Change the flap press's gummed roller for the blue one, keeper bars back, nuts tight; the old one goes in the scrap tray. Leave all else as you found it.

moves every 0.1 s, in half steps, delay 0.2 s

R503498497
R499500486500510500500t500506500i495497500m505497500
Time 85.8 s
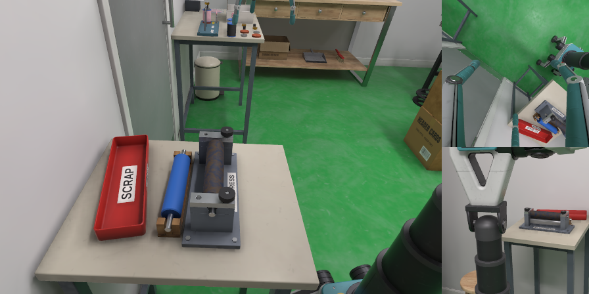C537 R530546474500600500514500401175t500404700i583548700m417548700e621483489

R493504467500526500500t500512500i490494500m510494500
R487510443500546500500t500512500i490494500m510494500
R482514427500560500500t500511500i491495500m509495500
R481516417500570500500t500511500i490495500m510495500
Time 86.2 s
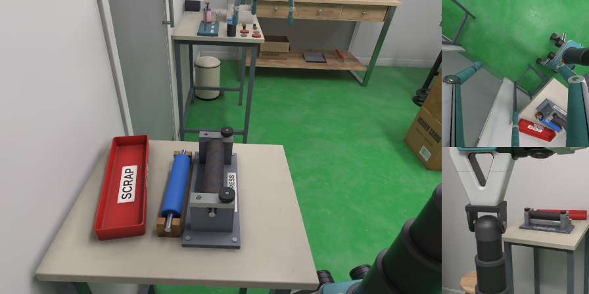C537 R530547471500600500507500400160t500413700i575543700m425543700e620484489

R480518413500574500500t500511500i490495500m510495500
R480518413500576500500t500511500i491495500m509495500
R479518411500576500500t500511500i491494500m509494500
R479518411498574501500t500511500i491494500m509494500
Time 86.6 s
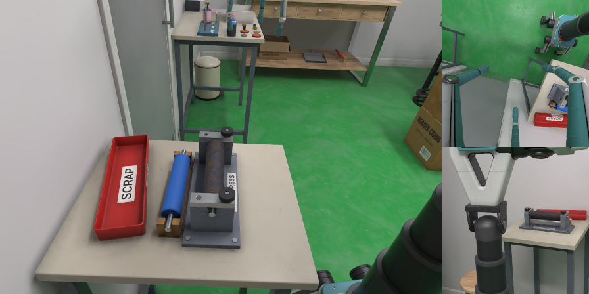C537 R526550459501600500468501405133t500428700i563537700m437537700e613485489

R479518411498574501500t500511500i490494500m510494500
R480518413498576501500t500511500i490494500m510495500
R480518413500576500500t500511500i490494500m510494500
R480518413500576500500t500511500i490494500m510494500
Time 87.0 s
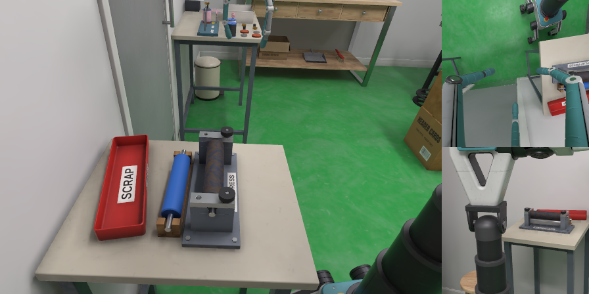C537 R522553444500600500432500426105t500442700i551530700m449530700e604489488

R480518413500576500500t500512500i490494500m510494500
R480516413500576500500t500512500i490494500m510494500
R480516413498576501500t500512500i489494500m510494500
R480516413498576501500t500512500i489494500m511494500e436528475
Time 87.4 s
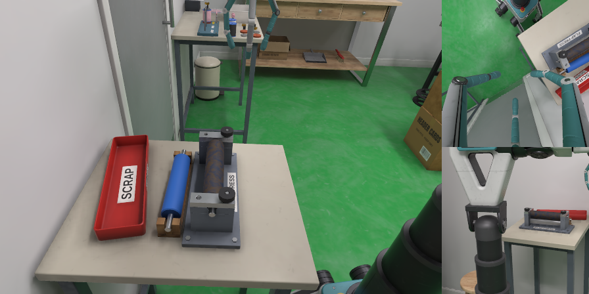C537 R519557431501600500408501461075t500457700i539522700m461522700e592495486

R480518413498576501500t500506500i491495500m510495500e436526472
R480518413501576502500t500505500m505497500
R480520413500574500500t500506498i493496498m506496498
R479518411500574500500t500516495i482490494m517490494
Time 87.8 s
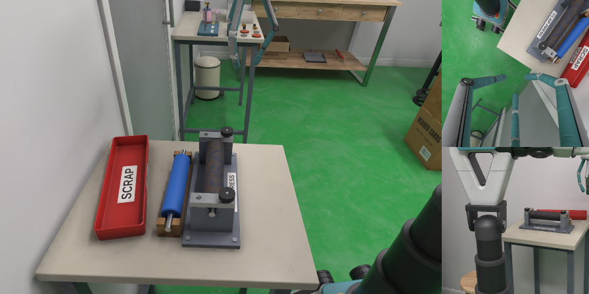C537 R515560417500600500400500503048t500470700i526515700m474515700e580501482

R480518413500576500500t500499500i500501500m501500500
R482518412500576500500i506503502m495503502
R480518413500576503500t500491503
R482522419498576501500
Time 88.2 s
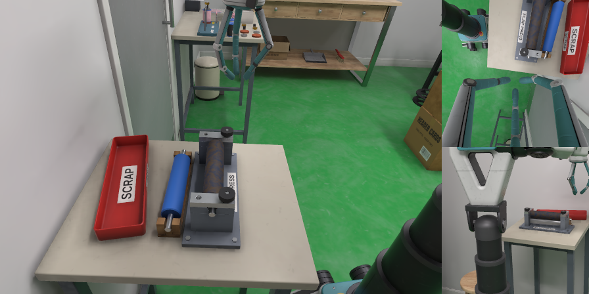C537 R511563403501600500410500544030t500477698i518511698m482511698e567506474

R484528427500576503500e454528457
R489538442500572500500e468526467
R493544459500566500500e482524478
R497544477500554500500e495520491
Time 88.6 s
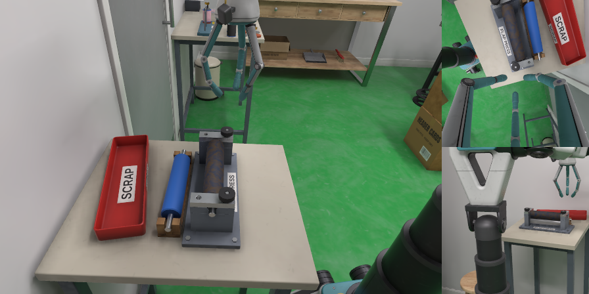C537 R508568390500600500437500578044t500471700i525514699m476514699e557512466

R501538489498540501500
R502526496500526503500
hold
hold
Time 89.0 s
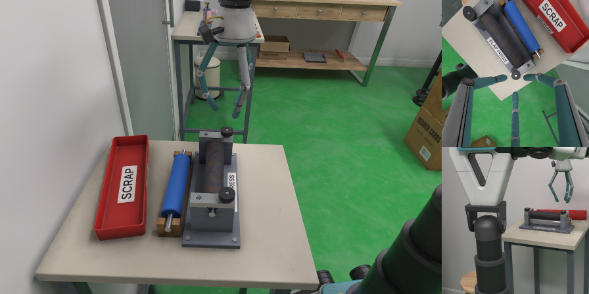C537 R507575386500600500462500593044t500471700i525514699m476514699e554516463

R500498497500502500500
hold
hold
hold
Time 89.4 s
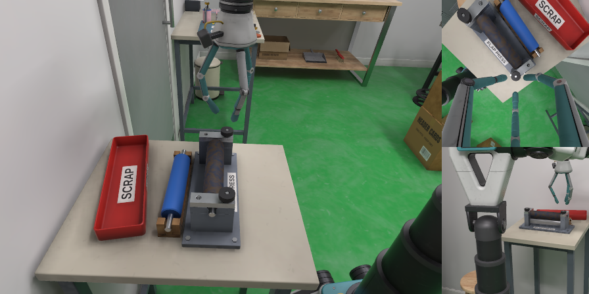C537 R507576386500600500466500594044t500471700i525514699m476514699e554516463

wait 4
R505496496
hold
hold
R503496497
hold
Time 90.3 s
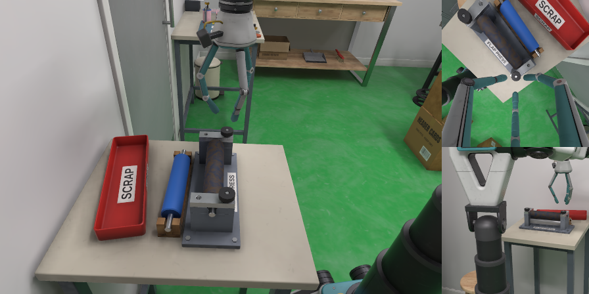C537 R507576386500600500466500594044t500471700i525514699m476514699e554516463

hold
R502518499500512500500t500502500i498499500m502499500
R500538500500524500500t500507498i491495498m508495498
R500558503500534500500t500501500i499500500m501499500
R501560502500536500500
R501552502501532502500
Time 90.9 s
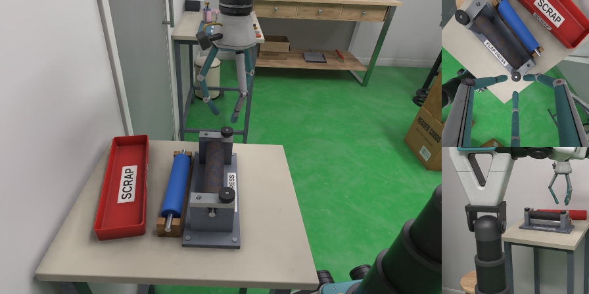C537 R507578386500600500471500596038t500474699i522512699m478513699e554517463

R503540497501524502500
R503522497500516500500
hold
R502500499
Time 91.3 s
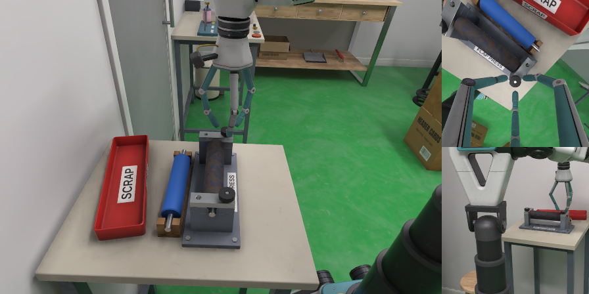C537 R507587386500600500489500599040t500473700i523513699m477513699e556521462

hold
hold
hold
hold
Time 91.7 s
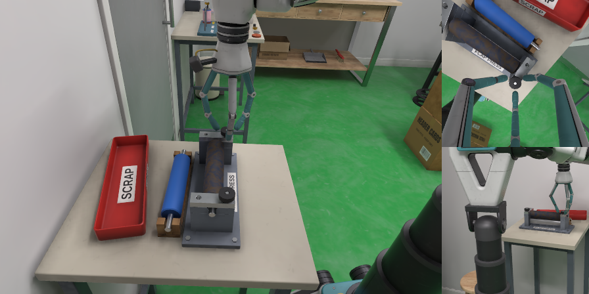C537 R507589386500600500493500600040t500473700i523513699m477513699e556522462

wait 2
R503498497501496502500t500505500i496498500m504498500
R502498496501492502500
R502498496501490502500t500505500i496498500m504498500
R500496497500490500500t500505500i496497500m504498500
R502496499500490500500t500505500i496497500m504498500
R502498499500488500500t500505500i496498500m504498500
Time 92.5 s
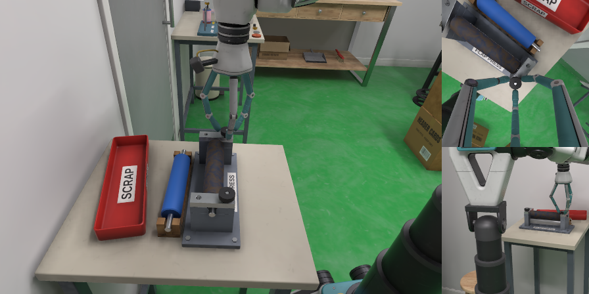C537 R507589386500600501489499599030t500479700i519511699m481511699e556522462

R502498499500482500500t500502500i499500500m501500500
R502498499500472500500t500513495i485491494m515491494
R502498499500452500500t500525490i471482486m530483486
R503498500500432500500t500533485i461476478m541478478
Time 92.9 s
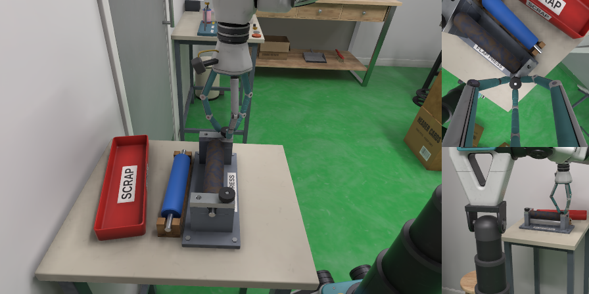C537 R506589386500600500481500598026t500481700i517510700m483509700e556522462

R503496500500402500500i462476479e504486507
R503496500500378500500t500531487i463475480m540481480
R501496502501360502500i463474479
R500496500501354502500m541482479
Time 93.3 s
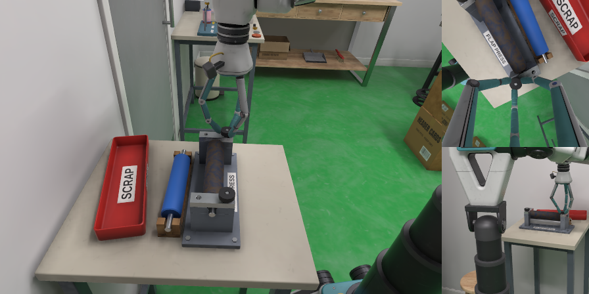C537 R507589386500600500444500583021t500484698i514511699m484507698e556521462

R502496499500352500500e501482507
R502496499500352500500
R502496499500352500500
R502496499500352500500i463473479m541482479
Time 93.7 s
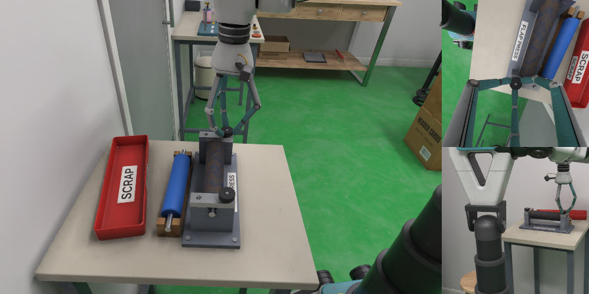C537 R507589386500600500401500516021t500484698i515510699m484507698e556519463

R500496497500352500500
R500496497500352500500t500527489i467475482m538485482e498484504
R502496496501352502500t500520493i474480488m530489488
R503496497501350502500t500522492i472478486m532488487
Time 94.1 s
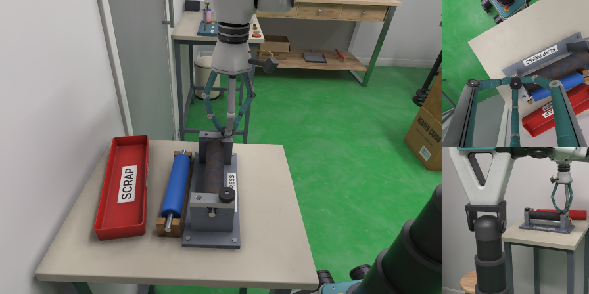C537 R506589386500600500422500438021t500484698i515510699m485508698e556517464

R505496496503350500500t500525490i466477483m535485484
R505496496503350500500t500529489i462475480m538482481
R505498496502352499500t500530488i460474478m540480480
R506498498500352500500e501484504
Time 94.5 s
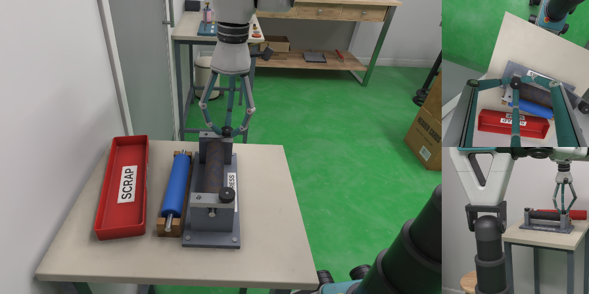C537 R506589386500600500494500400022t500484698i516509699m486509699e555515464

R506498498500352500500i461475479m540481480
R506496498501352502500
R507498499503352500500
R506498501503352500500
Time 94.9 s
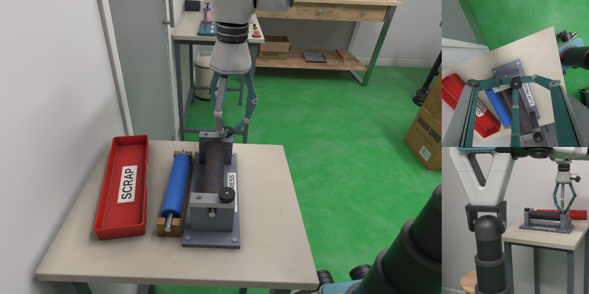C537 R506589386500600499570500429021t500484698i516509699m486509698e554513464

R506498501503352500500
R506498501500352500500e502484506
R504498502500350500500
R504498502500358500500
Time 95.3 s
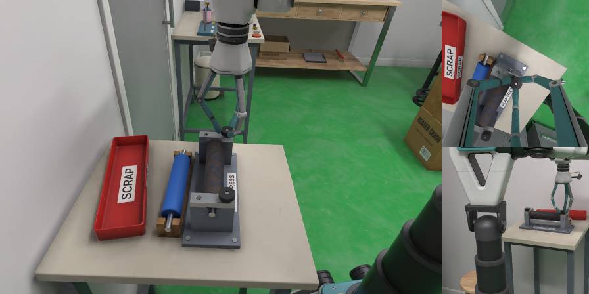C537 R506589386500600500600500504021t500484698i516509699m486509698e554512464

R504498502501398502500
R503498503501444502500
hold
hold
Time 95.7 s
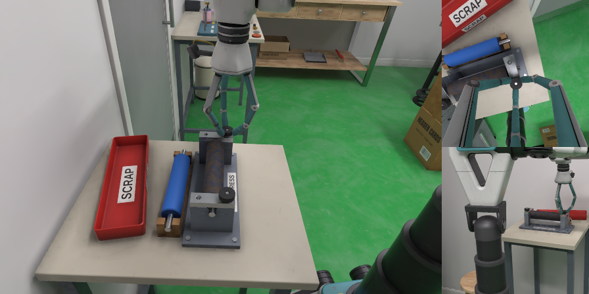C537 R506589385500600500572500569021t500484698i516509699m486509698e554510464

hold
hold
R503498503500504500500t500515495i479487492m521491492
R503498503500508500500t500501500i500500501m500500501
R503498503500510500500t500499500i501500500m499500500
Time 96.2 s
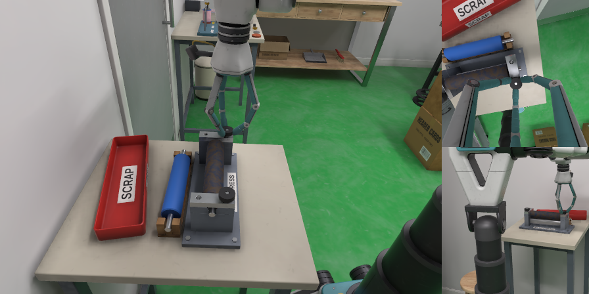C537 R507589385499600500569500573021t500484698i516509699m486509698e554510464

R501498502500518500500t500499500i501501500m499501500
R501498502502556499500t500499499i501501499m499501499
R501498502500598500500t500499500i502502500m499501500
R503498500500630500500t500496500i504502500m496502500
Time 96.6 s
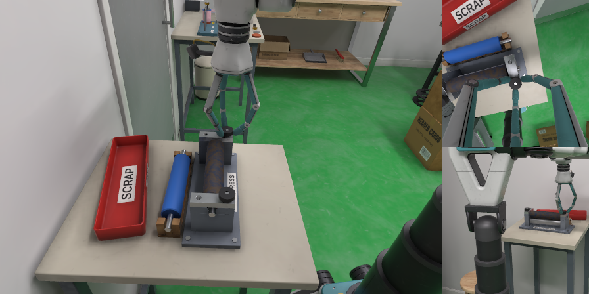C537 R506589386500600500573501568027t500480699i518510699m483510699e554510464

R504498499500642500500t500495500m496502500e504504502
R503498497500646500500t500496500i502501500
R502498496500648500500i501501500
R502498496500648500500
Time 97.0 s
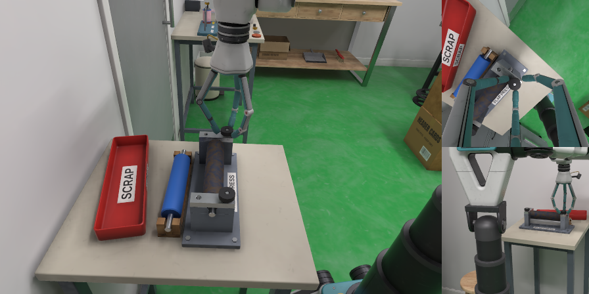C537 R507589386500600500600500505036t500476699i521512699m479512699e555511464

R503498497500648500500
R503498497500648500500
R502496499500648500500
R503498497500648500500e505506503
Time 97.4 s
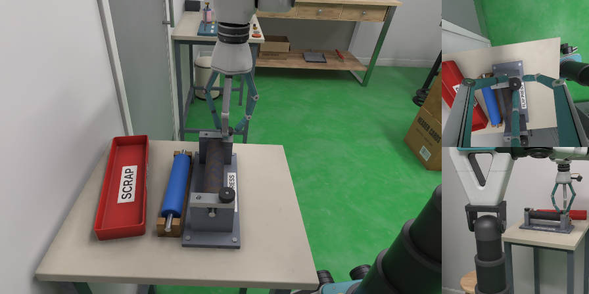C537 R506589386500600500571500429037t500475699i522513699m479513699e555513464

R502496499500648500500
R503498497500648500500
R503498497500648500500
R503498497500648500500
